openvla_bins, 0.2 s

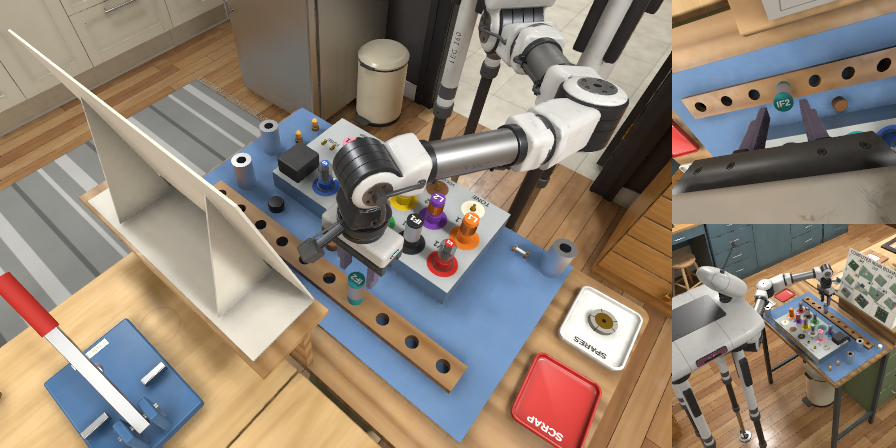R 36 73 688, 0 59 81, -75 -53 39, 43. Base. Camera 1572, 0 -59 -80

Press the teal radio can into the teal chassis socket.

126 129 127 128 128 128 99 128 128 128
